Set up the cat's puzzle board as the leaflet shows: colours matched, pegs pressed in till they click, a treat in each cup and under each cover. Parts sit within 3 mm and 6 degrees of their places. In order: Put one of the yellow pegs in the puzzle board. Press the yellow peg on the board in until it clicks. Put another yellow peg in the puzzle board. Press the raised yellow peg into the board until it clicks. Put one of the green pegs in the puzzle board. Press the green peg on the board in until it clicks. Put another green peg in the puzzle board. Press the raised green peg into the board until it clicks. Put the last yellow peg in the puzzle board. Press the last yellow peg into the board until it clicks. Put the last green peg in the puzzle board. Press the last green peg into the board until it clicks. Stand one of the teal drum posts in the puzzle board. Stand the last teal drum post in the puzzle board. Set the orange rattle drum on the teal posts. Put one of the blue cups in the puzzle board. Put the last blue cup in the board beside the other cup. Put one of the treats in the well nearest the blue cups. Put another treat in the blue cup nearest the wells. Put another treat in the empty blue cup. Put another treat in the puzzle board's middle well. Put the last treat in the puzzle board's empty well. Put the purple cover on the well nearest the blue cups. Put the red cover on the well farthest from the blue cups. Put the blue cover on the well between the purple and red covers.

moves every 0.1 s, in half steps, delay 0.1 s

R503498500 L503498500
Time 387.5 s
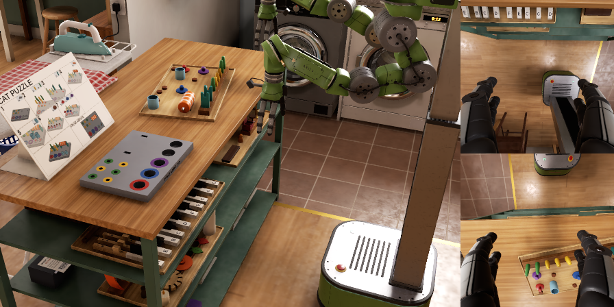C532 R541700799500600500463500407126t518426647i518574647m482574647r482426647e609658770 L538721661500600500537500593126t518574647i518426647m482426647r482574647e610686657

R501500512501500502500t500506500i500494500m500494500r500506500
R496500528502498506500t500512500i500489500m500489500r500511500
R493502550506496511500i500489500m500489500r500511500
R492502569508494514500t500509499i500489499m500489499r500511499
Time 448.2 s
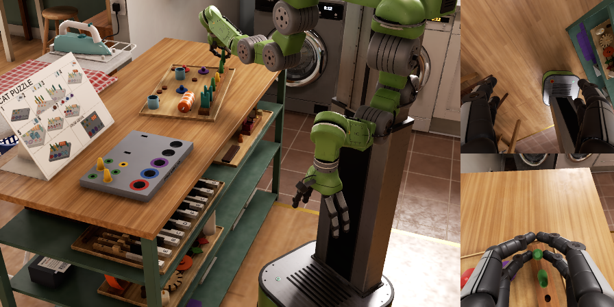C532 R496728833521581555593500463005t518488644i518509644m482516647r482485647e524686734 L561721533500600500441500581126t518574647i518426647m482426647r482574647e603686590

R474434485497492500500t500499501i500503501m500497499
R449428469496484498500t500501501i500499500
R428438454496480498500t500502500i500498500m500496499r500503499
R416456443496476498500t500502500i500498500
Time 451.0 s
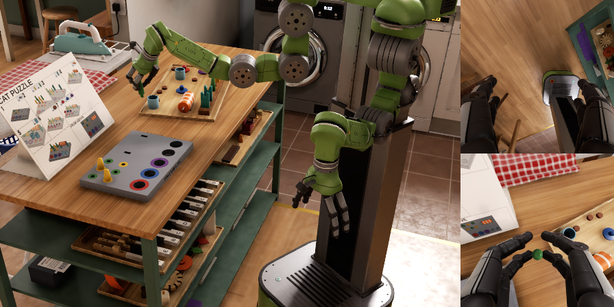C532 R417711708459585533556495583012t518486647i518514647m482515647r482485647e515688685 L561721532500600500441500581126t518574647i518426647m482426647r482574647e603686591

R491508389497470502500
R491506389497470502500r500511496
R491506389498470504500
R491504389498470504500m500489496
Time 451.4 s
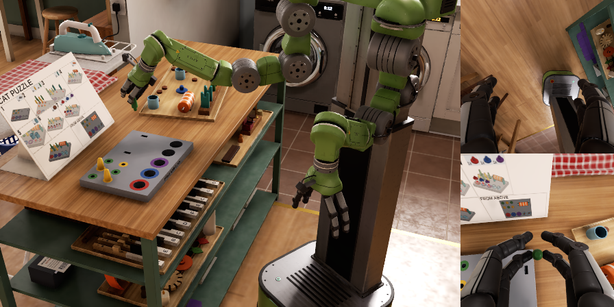C532 R415713687452585524539496592012t518486647i518514647m482515647r482485647e516689681 L561721532500600500441500581126t518574647i518426647m482426647r482574647e603686591

R491506389497470502500
R491508389497472502500
R492510390498472504500r500512496e496496468
R492510390498474504500e496496468
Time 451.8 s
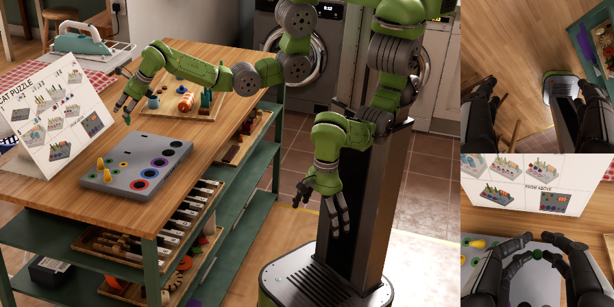C532 R412715663447584513519497598012t518486647i518514647m482515647r482485647e515690674 L561721532500600500441500581126t518574647i518426647m482426647r482574647e603686591

R494512389496474505500e493496468
R495516391496474505500m500488496
R496516395496476505500
R496520405498480504500
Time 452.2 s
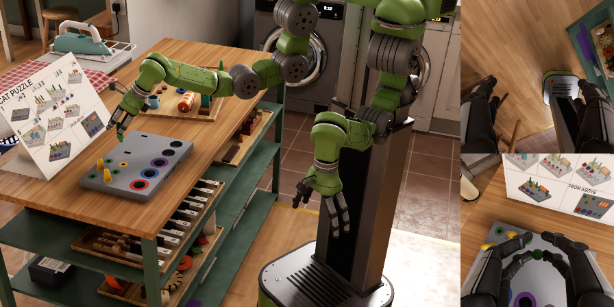C532 R410718639443582502500498600012t518486647i518514647m482515647r482485647e513689668 L561721532500600500441500581126t518574647i518426647m482426647r482574647e603686591

R495522421497482502500
R496526442497486502500r500513495
R498526461497490502500m500487495
R501524482
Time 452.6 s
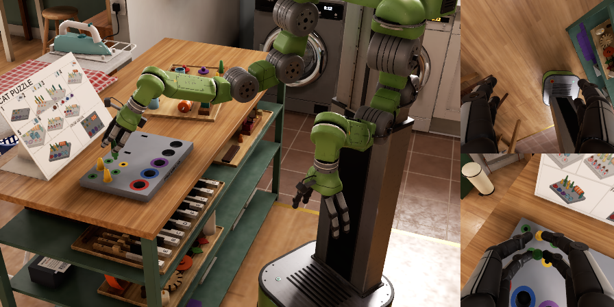C532 R408724621442581493487499599012t518486647i518514647m482515647r482485647e511689661 L561721532500600500441500581126t518574647i518426647m482426647r482574647e603686591

R502514493
R502506499
Rr500514495
hold
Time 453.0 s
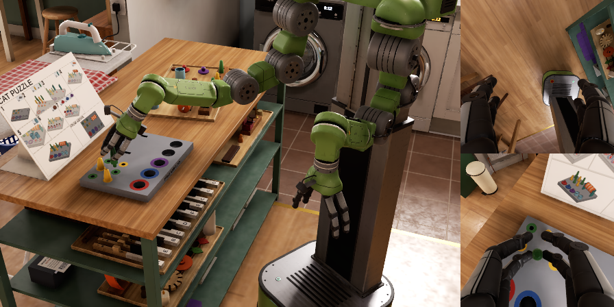C532 R408727619442581492486500599012t518486647i518514647m482515647r482485647e511690661 L561721532500600500441500581126t518574647i518426647m482426647r482574647e603686591

Rm500486495
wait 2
Rr500514494
Rm500486494
R502498503
Rm500485494
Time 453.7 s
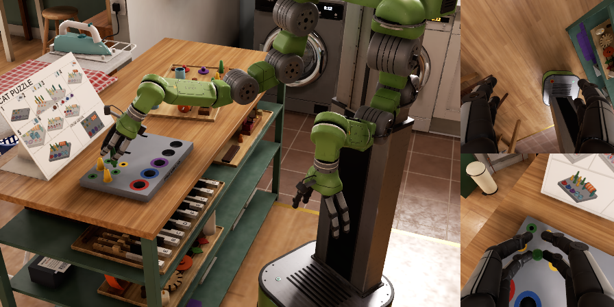C532 R408727619442581491486500599012t518486647i518514647m482515647r482485647e511690661 L561721532500600500441500581126t518574647i518426647m482426647r482574647e603686591

Rr500515494
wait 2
R503506500501500502500
R504514499m500485494
R506516501
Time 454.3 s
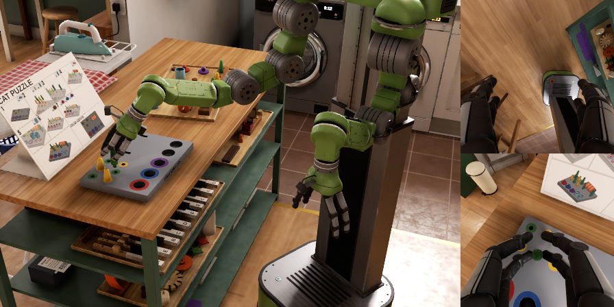C532 R409728619441581492486500599012t518486647i518514647m482515647r482485647e512690661 L561721532500600500441500581126t518574647i518426647m482426647r482574647e603686591

R504510502
R501510502m500484494
R501512502
R501512502
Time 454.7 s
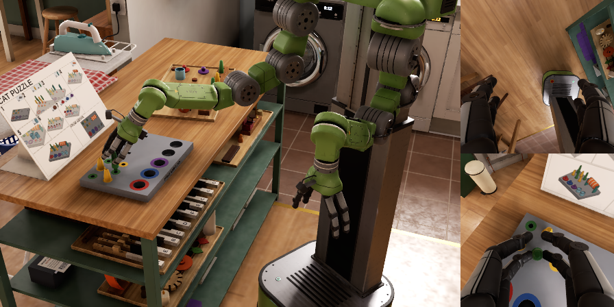C532 R409731619441581492486499599012t518486647i518514647m482515647r482485647e512691661 L561721532500600500441500581126t518574647i518426647m482426647r482574647e603686591

R501510502r500516494
R501510502m500484493r500516493
R502508503
R502506503
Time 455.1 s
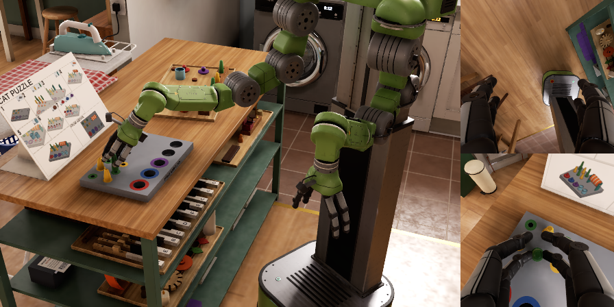C532 R409733619441581492486500599012t518486647i518514647m482515647r482485647e512692661 L561721532500600500441500581126t518574647i518426647m482426647r482574647e603686591

hold
R501504502
hold
Rt500497500i500503500m500486494r500514494
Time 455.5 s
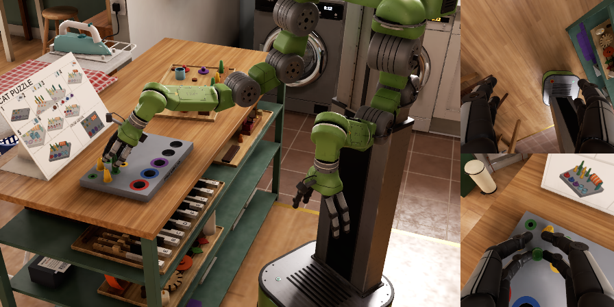C532 R409733619441580492486500599012t518486647i518514647m482515647r482485646e512692661 L561721532500600500441500581126t518574647i518426647m482426647r482574647e603686591

Rt500492500i500508500m500493495r500507495
R501500502t500489500i500511500m500498496r500502496
R501496502m500500496r500501496
R501490502m500501498r500499498
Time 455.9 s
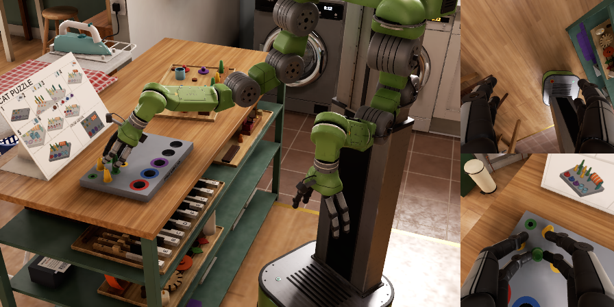C532 R409733619442581492486500599029t518477647i518522647m482516644r482484644e512692661 L561721532500600500441500581126t518574647i518426647m482426647r482574647e603686591

R501480502m500502499r500498499
R502468503m500503501r500496501
R504456502m500505502r500495502
R503450500m500507503r500493503
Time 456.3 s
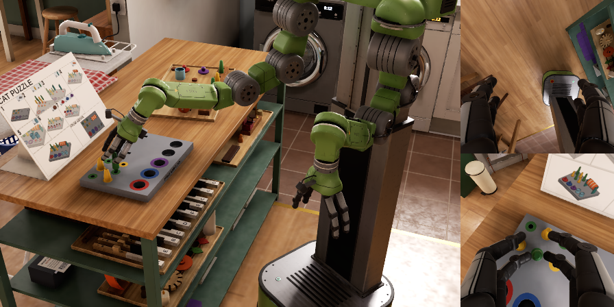C532 R409729619441581492486500599035t518474647i518525647m482518644r482482643e512691661 L561721532500600500441500581126t518574647i518426647m482426647r482574647e603686591

R502466499r500494503
R501486502m500504502
Rm500502501
hold
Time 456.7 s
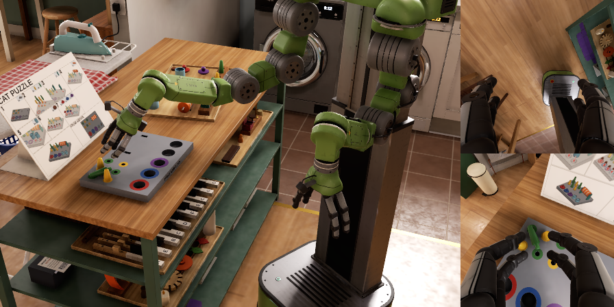C532 R409723619441581492486499599035t518474647i518525647m482525647r482475647e512689661 L561721532500600500441500581126t518574647i518426647m482426647r482574647e603686591

hold
hold
R503494498500498497500t500501500
R504492495500496497500
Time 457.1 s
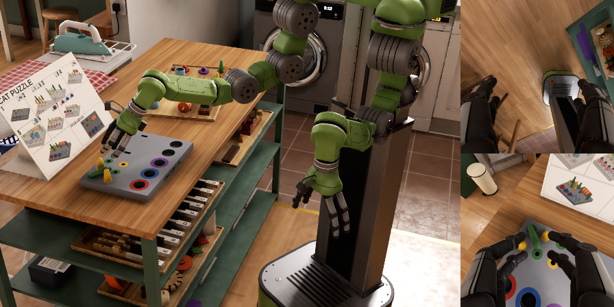C532 R409723619442581492486499599035t518474647i518525647m482525647r482475647e512689661 L561721532500600500441500581126t518574647i518426647m482426647r482574647e603686591

R502492496
hold
hold
hold
B503497500
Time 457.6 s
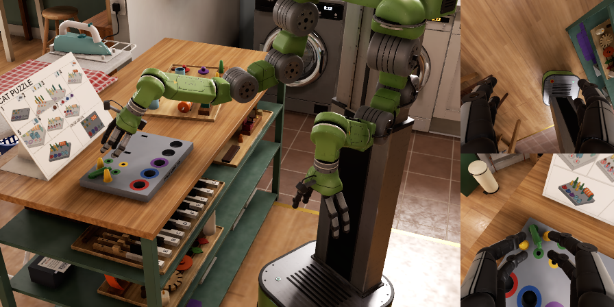C532 R409722618443581491484499599034t518475647i518525647m482525647r482475647e511688661 L561721532500600500441500581126t518574647i518426647m482426647r482574647e603686591

B512488500
B523477500
R490506503500500497500 B532468501
B536464501
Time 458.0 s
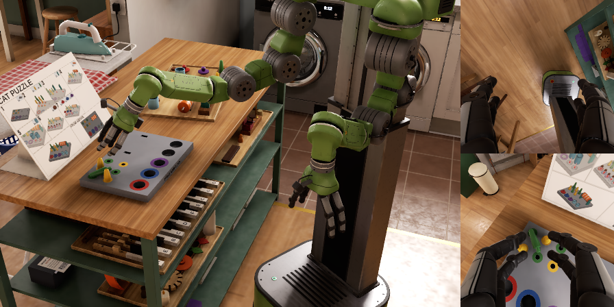C532 R405720618442581491484499599034t518475647i518525647m482525647r482475647e504688661 L556721533499600500441499581126t518574647i518426647m482426647r482574647e596686591

B534466500
B525474500
B513486500
hold
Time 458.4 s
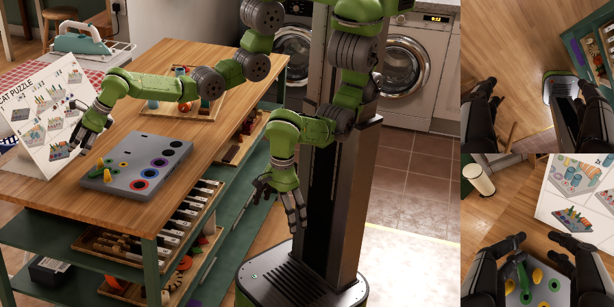C532 R381724622444582491484500599034t518475647i518525647m482525647r482475647e485688664 L533721537501600500441501581126t518574647i518426647m482426647r482574647e577686595

hold
hold
hold
hold
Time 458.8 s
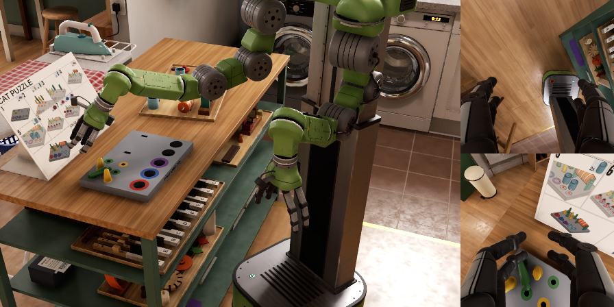C532 R385721622443581491484499599034t518475647i518525647m482525647r482475647e484688664 L536721536499600500441500581126t518574647i518426647m482426647r482574647e577686595

hold
hold
hold
hold
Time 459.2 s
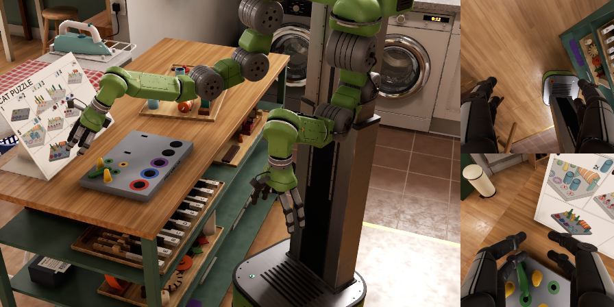C532 R382723622443582491484499599034t518475647i518525647m482525647r482475647e484688664 L533721536501600500441500581126t518574647i518426647m482426647r482574647e576686595

hold
R502496493501496494500
R504494485502492489500
R507496480502488483500
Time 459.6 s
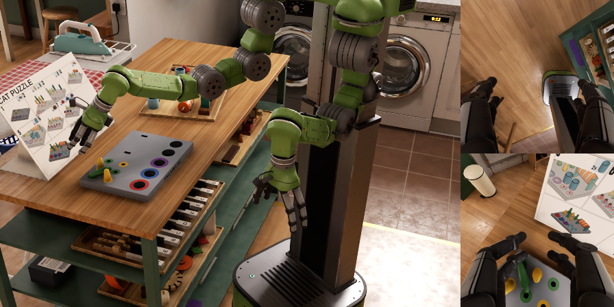C532 R383722621444583491483499599034t518475647i518525647m482525647r482475647e483687664 L535721537500600500441500581126t518574647i518426647m482426647r482574647e576686595

R513504475504486479500
R518506474506484475500
R521508474508482474500
R522508476509480473500
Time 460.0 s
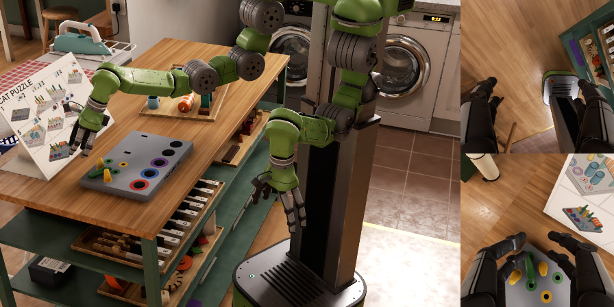C532 R385723616458590489473499596034t518475647i518525647m482525647r482475647e478680661 L534721537500600500441500581126t518574647i518426647m482426647r482574647e576686595

R520510480509480473500
R519508485508482474500
R516506491509484478500
R514506495507488482500
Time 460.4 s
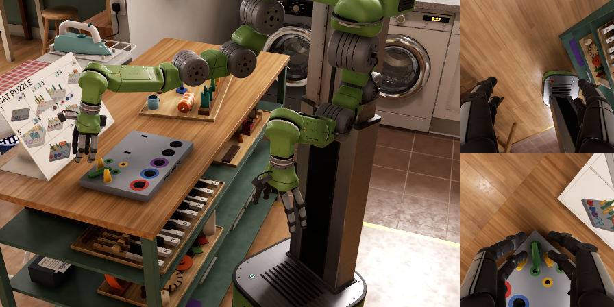C532 R390725611478597491460499592034t518475647i518525647m482525647r482475647e471671656 L534721536500600500441500581126t518574647i518426647m482426647r482574647e576686595

R513506498505492486500
R510508500504494492500e486492491
R506508501502496496500e490504493 Le498498497
Re495504496
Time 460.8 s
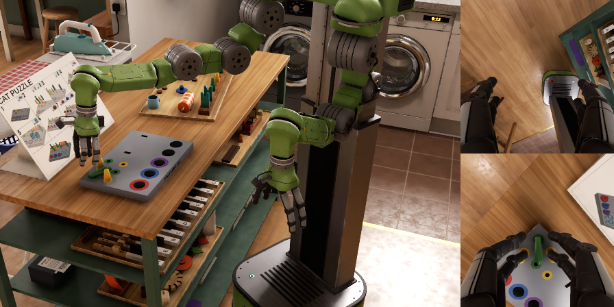C532 R392727610488599494453500588034t518475647i518525647m482525647r482475647e466666654 L534721537500600500441500581126t518574647i518426647m482426647r482574647e576686595

R501500502500500500500
hold
hold
hold
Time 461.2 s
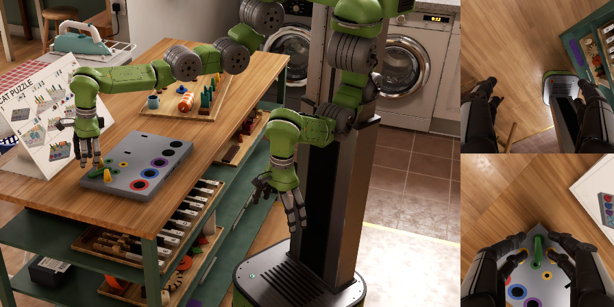C532 R392728610489599494453500588034t518475647i518525647m482525647r482475647e466666653 L534721537500600500441500581126t518574647i518426647m482426647r482574647e576686595

R500514503
R498532504500498500500
R498542504
R500538503
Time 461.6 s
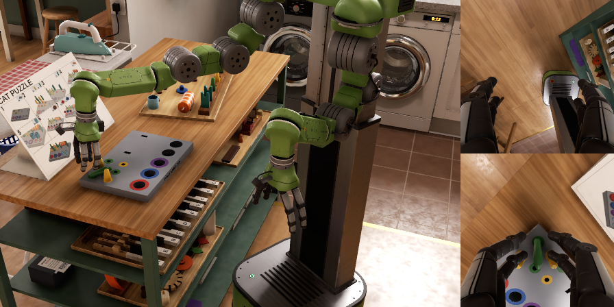C532 R392733611490599494452500588034t518475647i518525647m482525647r482475647e465667653 L534721537500600500441500581126t518574647i518426647m482426647r482574647e576686595

R502534503
R502528503
R504522502
R504516502
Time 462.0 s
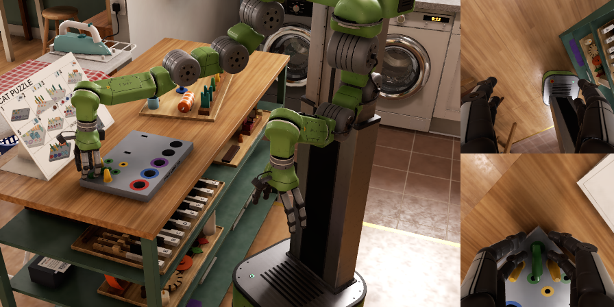C532 R391740611489599494452500588034t518475647i518525647m482525647r482475647e465670653 L534721537500600500441500581126t518574647i518426647m482426647r482574647e576686595

R503508500
R501502502
hold
hold
Rt500506500i500494500m500495500r500505500
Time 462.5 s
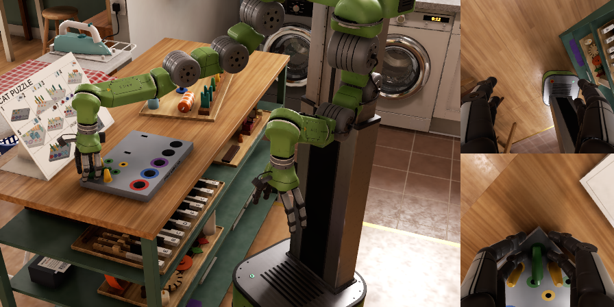C532 R391742611489599494452500588034t518475647i518525647m482525647r482475647e465671653 L534721537500600500441500581126t518574647i518426647m482426647r482574647e576686595

R502502503
Rt500506500m500495500r500505500
Rt500506500i500494500m500495500r500505500
Rt500506500i500494500m500495500r500505500
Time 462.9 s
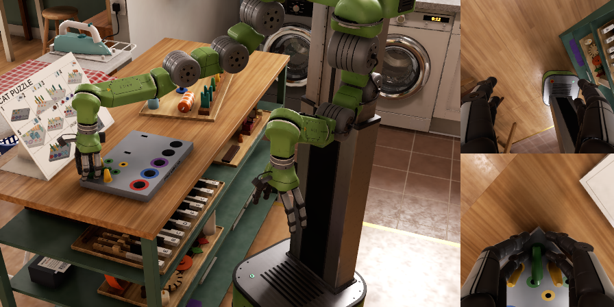C532 R391742611489599494452500588022t518482647i518520647m482521647r482479647e465671653 L534721537500600500441500581126t518574647i518426647m482426647r482574647e576686595

Rt500506500i500494500m500495500r500502500
Rt500506500i500494500m500495500r500500499
Rt500506500i500494500m500495500
Rt500506500i500494500m500495500
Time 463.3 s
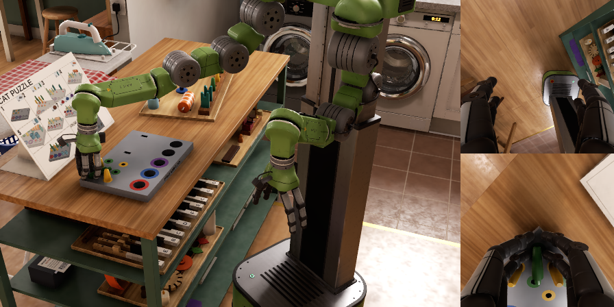C532 R391742611489599494452500588008t518489647i518513647m482516647r482480646e465671653 L534721536500600500441500581126t518574647i518426647m482426647r482574647e576686595

Rt500506500i500494500m500495500
Ri500494500m500495500r500499501
Rm500495500
Ri500496499m500495500
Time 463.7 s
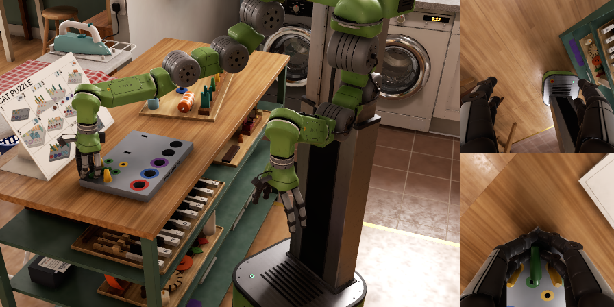C532 R391742611489599494452500588000t518494647i518508648m482511647r482479646e465671653 L534721537500600500441500581126t518574647i518426647m482426647r482574647e576686595

Rm500495500r500499500
Rt500505498i500493497m500496498r500504499
Rt500506497i500492496m500495497r500506498
hold
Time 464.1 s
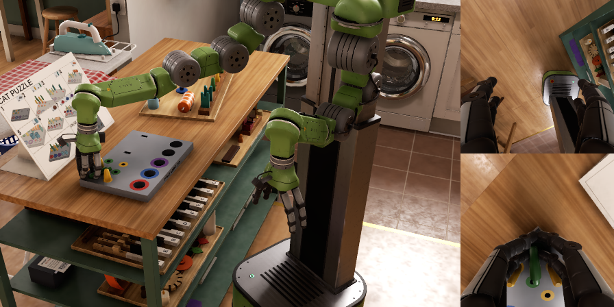C532 R391742611489599494452500588000t518495647i518507648m482508647r482479646e465671653 L534721537500600500441500581126t518574647i518426647m482426647r482574647e576686595

Ri500492497
Rm500496499
Rt500505498r500505499
Ri500493497
R503496500t500504498
R503492500
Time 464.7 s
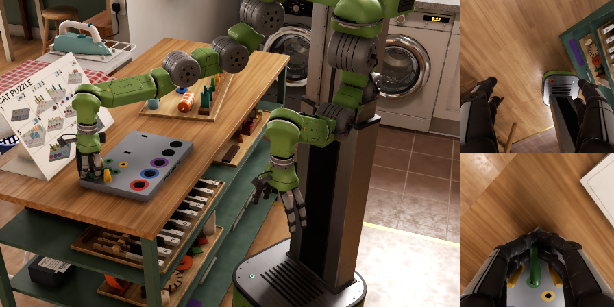C532 R391742611489599494452500588000t518495647i518507647m482508646r482480646e465671653 L534721537500600500441500581126t518574647i518426647m482426647r482574647e576686595

R501484502
R502480503t500504498
R502478503i500494497
R504474502
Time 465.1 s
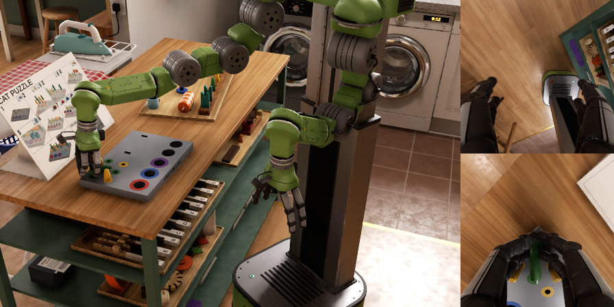C532 R391739611489599494452500588000t518495647i518507647m482509646r482480646e465670653 L534721536500600500441500581126t518574647i518426647m482426647r482574647e576686595

R503466500t500504498
R503458500t500503498
R501454502
R502454503i500495498
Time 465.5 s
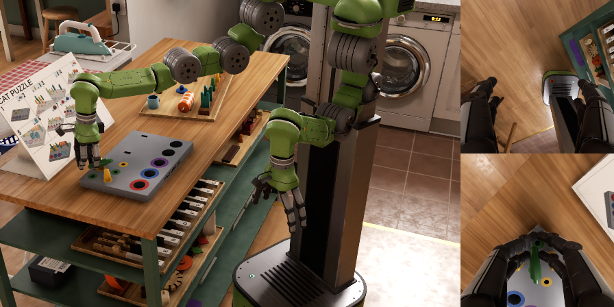C532 R391731611489599494452500588000t518494647i518507647m482509646r482480646e466667653 L534721537500600500441500581126t518574647i518426647m482426647r482574647e576686595

R504470502
hold
R503498500t500503498
hold
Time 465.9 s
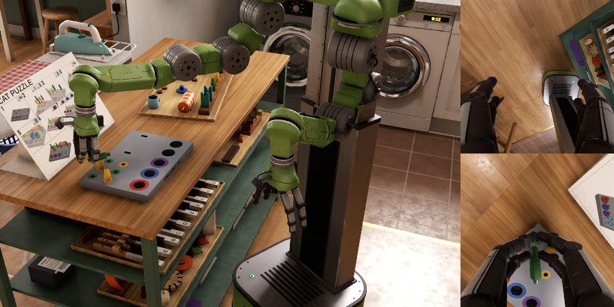C532 R392727611489599494452500588000t518494646i518507647m482509646r482480646e466666653 L534721537500600500441500581126t518574647i518426647m482426647r482574647e576686595

R500498500
R492494499498506504500
R482492496496510508500i500496498
R472494493492516513500
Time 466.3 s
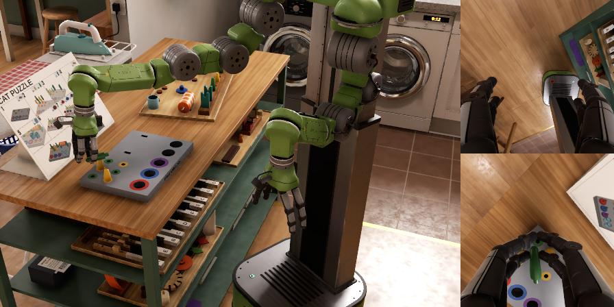C532 R390726610487599494454500589000t518494646i518507647m482509646r482480646e465665653 L534721537500600500441500581126t518574647i518426647m482426647r482574647e576686595

R466500495493520518500
R463502501491524522500
R462504506491526524500t500503499
R466504515492528526500
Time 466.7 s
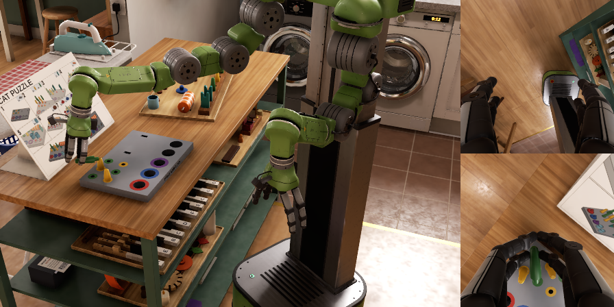C532 R382727609474596491469500595000t518494646i518507647m482509646r482480646e465669653 L534721536500600500441500581126t518574647i518426647m482426647r482574647e576686595

R471502522494528525500
R479502531497528525500
R483500538497526525500
R489498546498526527500t500502498
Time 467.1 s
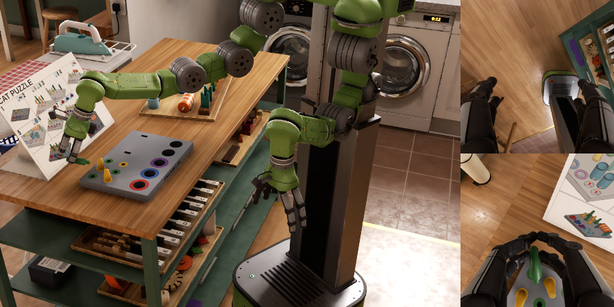C532 R375727615456590495488500599000t518494646i518507647m482509646r482480646e469677656 L534721537500600500441500581126t518574647i518426647m482426647r482574647e576686595

R496496554499528526500
R504496562501528524500
R511494567502528526500
R520494573505528526500t500503499
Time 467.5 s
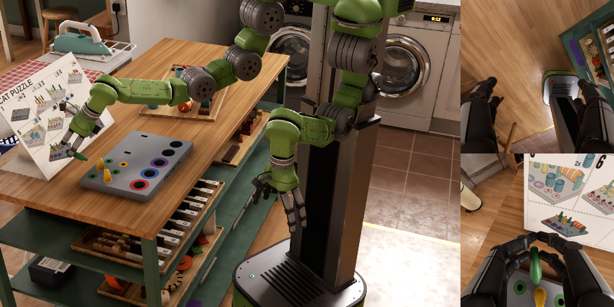C532 R374726626440580505508500600000t518493645i518506646m482509646r482480646e477688660 L534721537500600500441500581126t518574647i518426647m482426647r482574647e576686595

R527494575505528524500
R531496574504526522500
R533498570506522521500
R532500559506518515500
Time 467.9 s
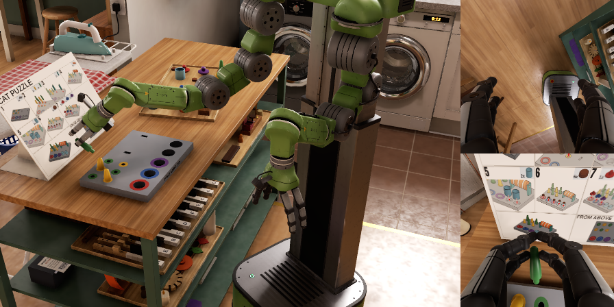C532 R379725642429568519527501596000t518494646i518506646m482509646r482480646e488698667 L534721537500600500441500581126t518574647i518426647m482426647r482574647e576686595

R527500545506514511500i500497498
R519504531505510506500
R512506519504506505500
Ri500497499
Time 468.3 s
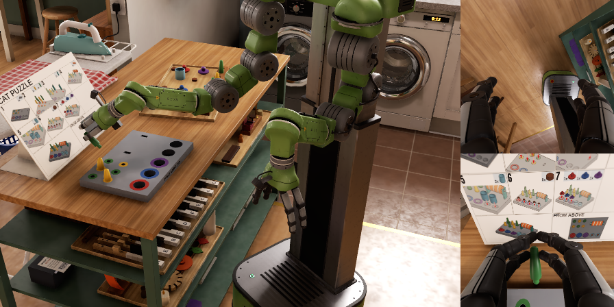C532 R384725651427562527535500594000t518494646i518507646m482509646r482480646e495703671 L534721537500600500441500581126t518574647i518426647m482426647r482574647e576686595

hold
hold
R501516502
R500534503
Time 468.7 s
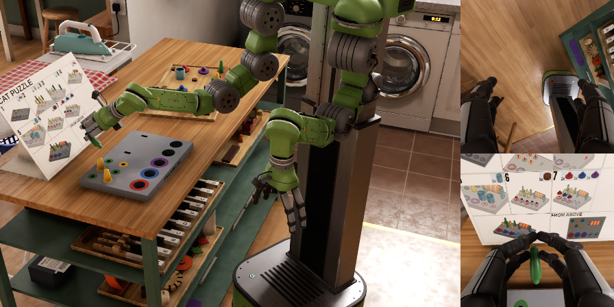C532 R384726651426562528536500593000t518494646i518507646m482509646r482480646e496703671 L534721537500600500441500581126t518574647i518426647m482426647r482574647e576686595

R500538503
R501530502
R501520502
R504512502
